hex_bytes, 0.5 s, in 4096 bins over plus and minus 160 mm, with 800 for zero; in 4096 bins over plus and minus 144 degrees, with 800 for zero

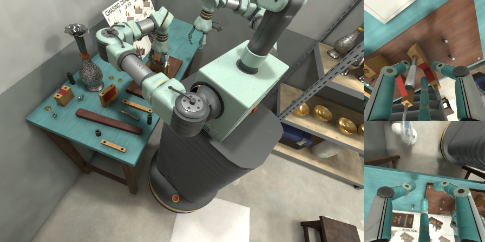R 194 567 902, -1 100 2, -66 1 -75, 41, tips 0 -29 146, 25 15 146, -25 14 146. L -3 638 781, 2 100 5, 34 -5 94, 36, tips 0 26 147, 22 -13 146, -23 -13 147. Base. Camera 1522, 15 83 54, 98 -18 0

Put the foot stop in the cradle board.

800800800800800800B4B80080080080080080080080080080063C471800800800A9C80084D7FF84B7D98017C27D9801800800800
